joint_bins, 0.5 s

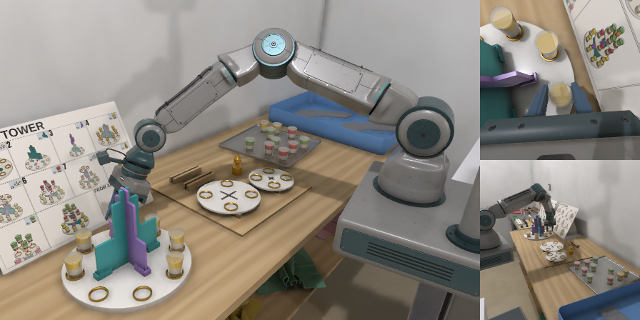R joints -2 69 41 75 -37 29 -24, 664 353 56, 18 41 -89, 92 -38 1, 37. Torso joints 579. Camera 30 962 630, 41 -81 -43, -88 -47 6

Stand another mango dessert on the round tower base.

128 128 128 129 128 127 128 111 128
